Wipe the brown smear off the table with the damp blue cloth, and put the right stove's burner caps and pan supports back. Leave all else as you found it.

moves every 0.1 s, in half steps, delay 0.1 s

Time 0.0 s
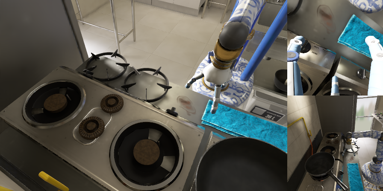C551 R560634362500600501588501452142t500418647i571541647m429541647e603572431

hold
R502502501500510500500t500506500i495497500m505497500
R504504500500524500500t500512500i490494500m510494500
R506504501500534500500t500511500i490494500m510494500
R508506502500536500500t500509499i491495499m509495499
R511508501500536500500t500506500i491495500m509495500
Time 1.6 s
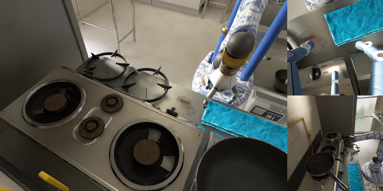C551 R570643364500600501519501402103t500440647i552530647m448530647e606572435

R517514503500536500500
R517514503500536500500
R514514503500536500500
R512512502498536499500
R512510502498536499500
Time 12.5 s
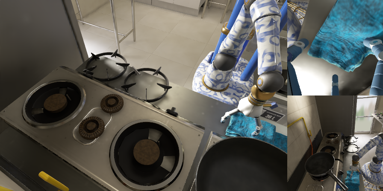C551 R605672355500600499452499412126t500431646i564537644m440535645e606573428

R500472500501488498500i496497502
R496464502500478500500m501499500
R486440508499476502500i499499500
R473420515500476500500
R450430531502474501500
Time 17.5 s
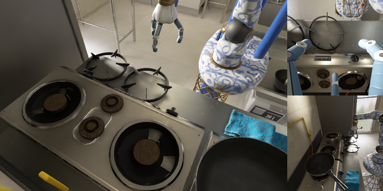C551 R517605410500600500552500415118t500433647i558533646m442533646e594529432

R500460500e500458500
R500460500e500458500
R500466500e498458499
R500474500e498462499
R500482500e498476499
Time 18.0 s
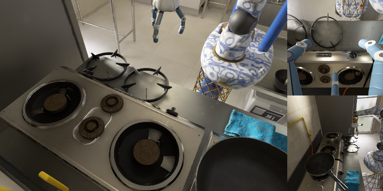C551 R517594410501600500552500415118t500433647i558533646m442533646e594516432

hold
hold
hold
hold
B500499500
B502492500
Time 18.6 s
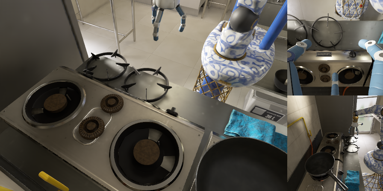C551 R517594410501600500552500415118t500433647i558533646m442533646e594515432

B507478500
B511464501
B514454501
B515450501
B514452501
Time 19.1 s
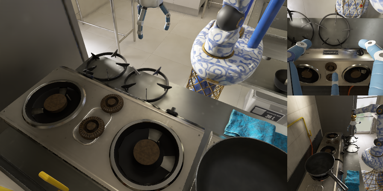C551 R500594414500600500553500415118t500433647i558533646m442533646e579515435

B512459501
R503498499 B508471501
B504486500
hold
hold
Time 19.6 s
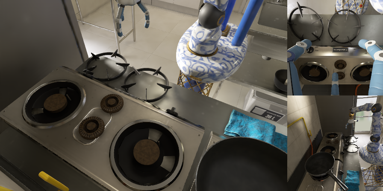C551 R484594417501600500553500415118t500433647i558533646m442533646e560515439

hold
hold
hold
hold
R491520474t500503500i497499500m502499500
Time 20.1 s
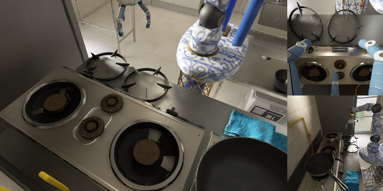C551 R484593417500600500553500415118t500433647i558533646m442533646e561515439

R483542449t500505501i492496501m508496501
R477556427t500501500i498499500m502499500
R475562419t500503501i495497501m506497501
R472568415t500500499i502501500m498501500
R472568415
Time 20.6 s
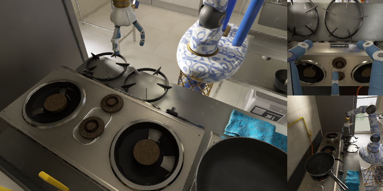C551 R479607400501600500553500415108t500437647i553531647m447531647e552518430

R473568414
R473568414t500499500
R472568415
R472566415
R472566415
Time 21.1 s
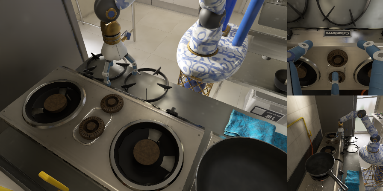C551 R471625377501600501553500415111t500436646i555532647m445532647e538528414

R474566416
R478554433
R485536453
R492518477
hold
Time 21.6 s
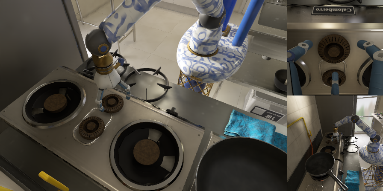C551 R466639360501600501553500415111t500436646i555532647m445532647e528543401

R500498500
R500498500
hold
hold
R497518501t500505500i497498500m504498500
R495536502500502500500
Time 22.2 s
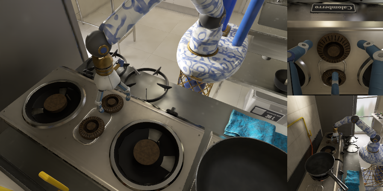C551 R465639360500600500553500415111t500436646i555532647m445532647e528543400

R495542502i497498500
R497534501t500502500i497498500m503498500
R502518501t500509500i487493500m512492500
R500506500t500499500i499500500m501499500
R499506502501500503500t500504500i491495500m508496500
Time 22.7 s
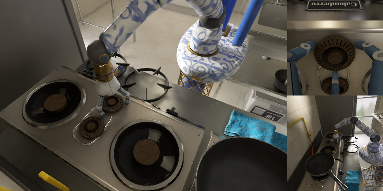C551 R465647360501600500552499415100t500442646i551529647m450529647e525547399

Rt500504500i492496500m505497500
Rt500504500i495497500m503498500
Rt500496500i503502500m494503500
Rt500494500i504502501m493504500
R498504499t500508500i488493500m511493499
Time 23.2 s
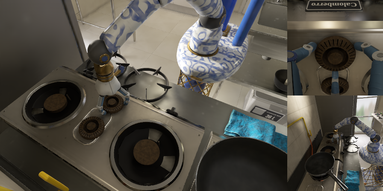C551 R465647360500600500552500415093t500445646i548528646m454527647e525547399

R500500500t500522498i474484496m527484495
R500498500t500532495i461477490m540477489
Rm535480490
Ri464479490
hold
hold
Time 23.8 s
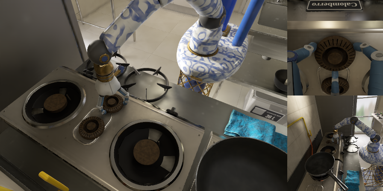C551 R465647360500600500552500415088t500447647i546526646m456525646e525547399

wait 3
R501480498
R507464492
R525462468
R544470442
R558482422e533504466
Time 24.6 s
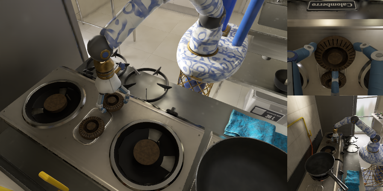C551 R467642357499600500552500415088t500447647i546526646m456525646e528544399

R564492415e534512460
R565500413e530516459
R565500413e527520460
R566498411e527524460
R565498413e525530459
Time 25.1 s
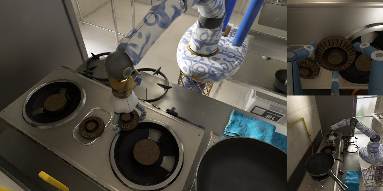C551 R485640332499600501552501415088t500447647i546526646m456525646e538549387

R565500413e523536456
R562504418498500499500e523538460
R547512437
R530518459
R514512480
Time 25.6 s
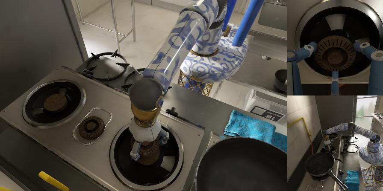C551 R499641312499600501552501414088t500447647i546526646m456525646e543557378

Ri465478490m533480490
hold
hold
hold
hold
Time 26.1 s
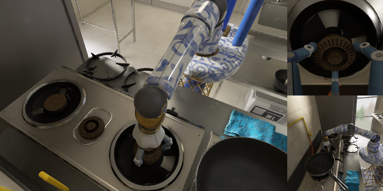C551 R501643310499600500552500415088t500447647i546526646m456525646e543559377

R496512502
R492526502
R493528501
R497518501
R500508500
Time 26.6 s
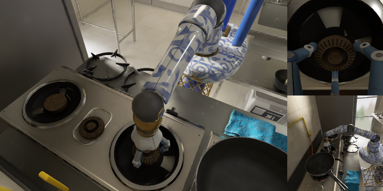C551 R500648310500600500552500414088t500447647i546526646m456525646e542561376

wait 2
Rt500522497i473483494m526484494
Rt500507500i491494500m509494500
Rt500499500i501500500m499500500
Rt500499500i501501500m499501500
Rt500499500i501501500m499501500
R500498500t500498500i502501500m499501500
R500492500t500495500i504502500m494503500
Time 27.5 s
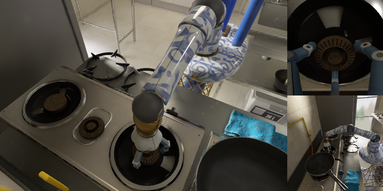C551 R500648310500600500552500415093t500444647i548528646m454526647e542562376

R501482503t500489500i509505500m489507500
R500460516t500486500i512507500m486508500
R500446532t500485500i515509500m485509500
R500458564t500486500i515509500m485509499
R500482594t500492501
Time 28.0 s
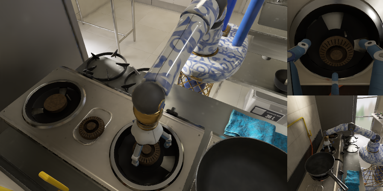C551 R500641313499600500552500415124t500429647i560535647m440535647e543555379

R501496608501502498500t500495500m494503500
R500500613501504498500t500496499
R500500613503504499500t500498499
R501502611503504499500
R502502609503506499500
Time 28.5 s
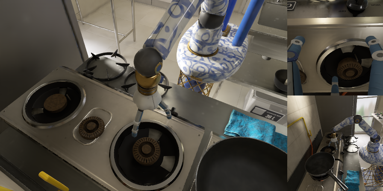C551 R500639341500600499550500414142t500418646i571541647m428541647e547535396

R501502611e516460553
R501502611501504498500
R500502610501506498500
R499502612503506499500
R500502610502504501500
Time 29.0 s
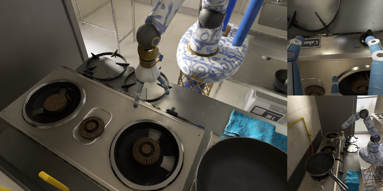C551 R501639375500600499546499411142t500418646i571541647m429541647e551523415

R501502608502504501500
R500504610503506499500
R500516606
R499534598503504499500
R500562573503504499500
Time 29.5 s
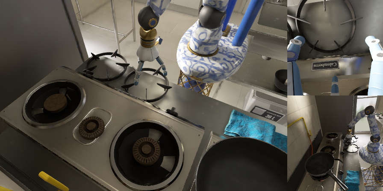C551 R502641401500600499543499410142t500418646i571541647m429541647e552519425

R498584547502504501500
R499580522
R501558507500502500500
R502530501
hold
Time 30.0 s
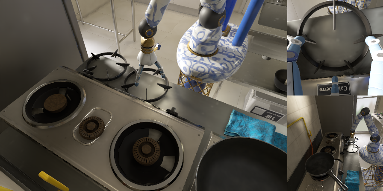C551 R502659413501600500540500408142t500418646i571541647m429541647e539525422

hold
hold
R497526498502498501500
R494554494
R494568494
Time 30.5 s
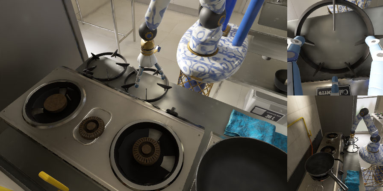C551 R502663413500600500540500409142t500418646i571541647m429541647e536527420

R498568499
R500552500
R500534500
R500516500
Rm501500500
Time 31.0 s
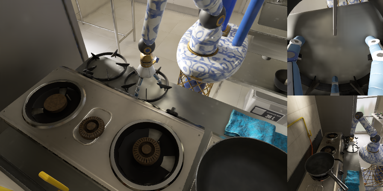C551 R501678412500600500541500409142t500418646i572541646m428541647e523537417

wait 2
Rt500498500i501501500m499501500
Rt500491496i507504496m493505496
Rt500481489i516509490m484509490
Rt500477483i521512484m479512484
Rt500480484i518511485m482510485
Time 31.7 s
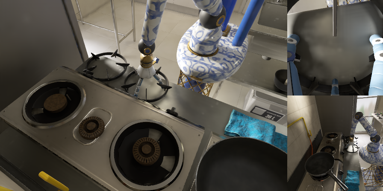C551 R501678412500600500541500409142t500405640i581547641m419547641e523537417

Rt500490490
Ri507504493m492505492
Rt500494495i509505493m490506491
Rt500493494i510505491m489507489
Rt500492494i511506490m488507488
R502494504t500491492i512506487m486507486
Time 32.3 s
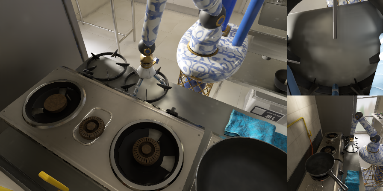C551 R501679412500600500541500409142t500396631i589552636m412551635e523537417

R506486510t500490492i513507485m484508485
R509468517t500489491i514508483m483508484
R511448520t500488490i516508481m482509482
R509424517t500487489i517508479m481510479e572446515
R503404506t500487488i518509477m480511477
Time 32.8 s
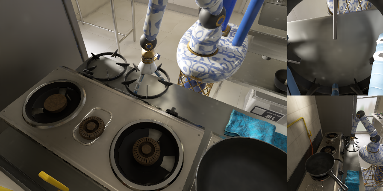C551 R503672415500600500541500409142t500396631i588552636m412551636e528532420

R502394497t500486488i518509475m479511475
R500392491t500485487i517508476m478512473
R501404470t500484486i517508476m477512471
R499420442t500483485i517508476m476513468
R497450416t500483484i517508476m475514466
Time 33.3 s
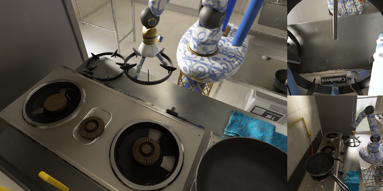C551 R503646413500600500540500409142t500396630i588552636m412551637e551519428

R497478400t500482484i518508476m474515465
R498492391t500482483i518508475m475515465
R499498392i518508475m476515466
R499498392t500482483i518508476m477515468
R499498392t500482482i518508475m477515468
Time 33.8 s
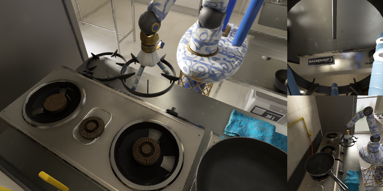C551 R502639384500600502540502408142t500395629i588551637m411549637e552522416

R499500392t500481482i518509475m478514469
R498500393i518509475m479514470
R499498392t500481481i517509475m479514470
R498498391i517510475m480514471
R498498393t500481480i517510475m481514472e494542441
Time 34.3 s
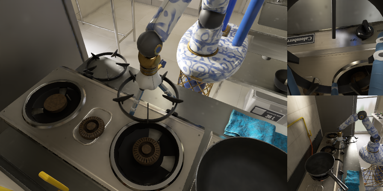C551 R502640355500600502540502409142t500394629i588550637m412549637e549531400

R498498393t500480480i517509476m482513473e494548441
R499498392i517509476m483512474e491552442
R497500392i517509476m483512475e489560443
R497500395496498500500i517509476m483512475e488566445
R497500395i516510476m483512475
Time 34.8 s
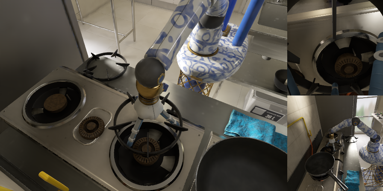C551 R501640329500600502540502408142t500395630i589550637m413550637e547544387

R497508416497500501500t500480480i516510476m483512475
R497522445i516510476m483512475
R499518474i516510476m483512475
Ri516510476m483512475
Ri516510476m483512475
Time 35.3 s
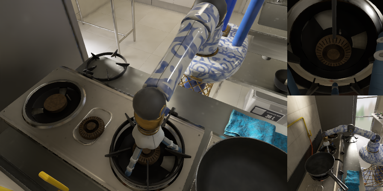C551 R501644310500600501540501409142t500395630i589550636m413550638e543561376

R497496501i516510476m483512475
Rt500481481i516511476m483512475
Ri516511476m483512475
Ri516511476m483512475
R498506503i515511476m483512475
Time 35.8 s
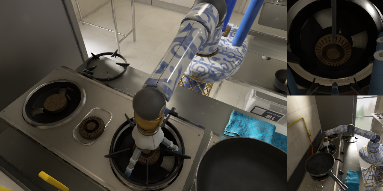C551 R501644309500600500541500409142t500394629i589550637m413550638e543561376

R494518503t500481481i515512476m483512475
R494522503i515512476m483513475
R496520502i515512476m483513475
R501512503t500480480i515512476m484513475
Ri515511476m484512475
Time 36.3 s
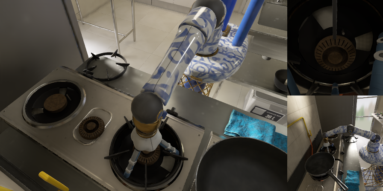C551 R500649310500600500541500409142t500395630i588551636m412551637e542562375

Ri515511476m484512475
Ri515511476m484512475
Rt500487489i513509481m487510480
R500496500t500502504i502502494m497502493
Rt500511509i496498500m503498499
R500496500t500513510i496497501m503498500
Rt500516510i494496504m506496504
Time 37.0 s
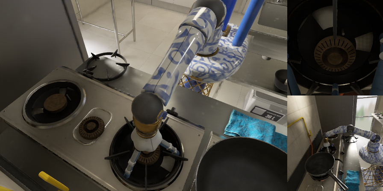C551 R500649310500600500541500409142t500398634i588552635m413551635e543563375

Rt500512507i491494507m509494507
Rt500510506i488493509m511493508
R500496500i489494508m510494508
R500490500t500506502i490494505m509495505
R500480500t500505501i489493503m510495503
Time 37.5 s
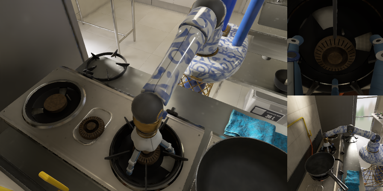C551 R500648310500600500541500409142t500418646i574543645m425543644e543562376

R502468501t500505500i490494501m511494501
R502450501500498500500t500504500i490494500m510494500
R503432499500496500500t500505500i496498500m504497500
R516438488500492500500t500508500i496498500m504497500
R535462474500488500500t500507502i491495502m509495502
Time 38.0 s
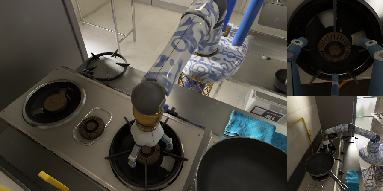C551 R500637310499600500542500409127t500425647i560535647m439535647e543558377

R544484467501486498500t500497500i500500499m501500500
R539494472501484498500t500500499i500500499m501500500
R523498483498488499500t500502499
R508500493t500505500
R503500499500500500500t500511501i486492501m514492501
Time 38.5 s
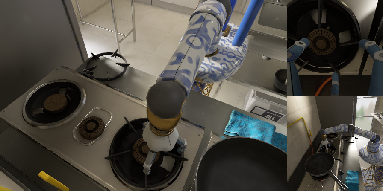C551 R509632303500600500552500415120t500430647i558533646m442533647e546560375

R500500500t500502500i500500501m500500499
Ri502501500m498501499
Rm493504499
B500497500
B501488500
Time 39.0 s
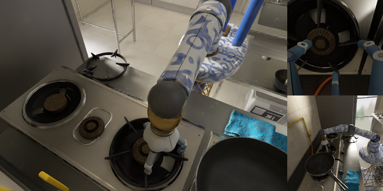C551 R509632303500600500553500415116t500434647i557533647m443533647e546560375

B501477500
B501467500
B502458500
B503451500
B503445500
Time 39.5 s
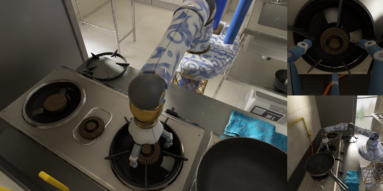C551 R497632309500600500552500415117t500434647i558533647m442533647e534560381

B502442500
B502440501
B503442501
B503445500
B503450500
